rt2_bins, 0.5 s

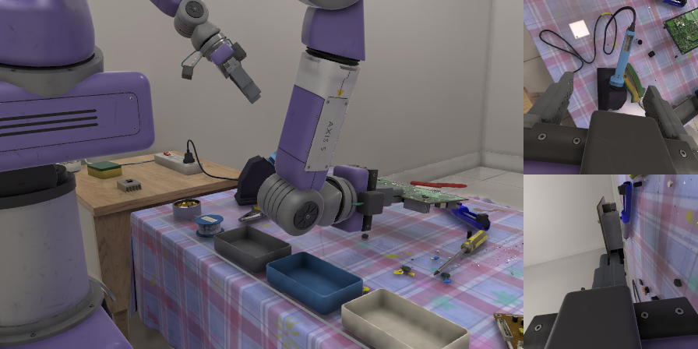R 515 -265 89, 99 3 -15, -15 0 -99, 1. L 528 147 236, 41 -47 -78, -56 -81 18, 94. Camera -79 -738 317, 56 79 -25, 81 -58 -4

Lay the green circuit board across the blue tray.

0 47 109 129 128 117 132 255 128 128 128 128 128 128 0
